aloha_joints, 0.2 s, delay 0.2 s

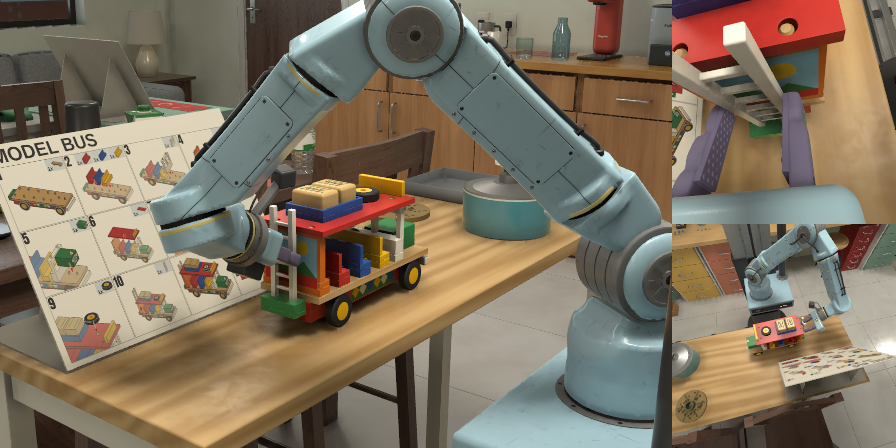R joints -54 41 -18 101 -66 99 -68, 458 177 117, 2 -87 -48, -100 -3 0, 38. Torso joints 435. Camera -273 1010 485, 59 -76 -28, -79 -62 0
[-0.939, 0.712, -0.317, 1.763, -1.150, 1.735, -1.181, 0.53, 0.435]

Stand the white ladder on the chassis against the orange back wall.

[-0.934, 0.727, -0.311, 1.766, -1.142, 1.717, -1.162, 0.00, 0.435]
